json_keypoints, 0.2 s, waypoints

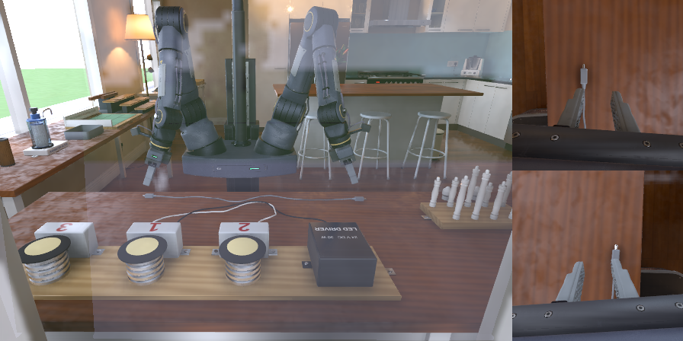R 332 -299 83, 4 -39 -92, -99 -11 0, 35. L 359 386 96, 6 38 -92, 99 -13 1, 35. Base. Camera 1311 66 482, -94 0 -35, 0 100 -1
{"right": {"points": [327.4, -251.8, 193.0, 359.8, -296.1, 82.8, 305.2, -301.9, 82.7]}, "left": {"points": [352.0, 339.7, 207.0, 385.8, 382.2, 96.6, 331.4, 389.4, 96.3]}, "base": [0.0, 0.0, 0.000]}

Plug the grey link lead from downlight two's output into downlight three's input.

{"right": {"points": [309.1, -258.5, 174.6, 335.8, -306.5, 64.4, 280.9, -305.6, 64.4]}, "left": {"points": [337.3, 364.1, 178.1, 366.4, 409.9, 67.6, 311.6, 412.3, 67.8]}}
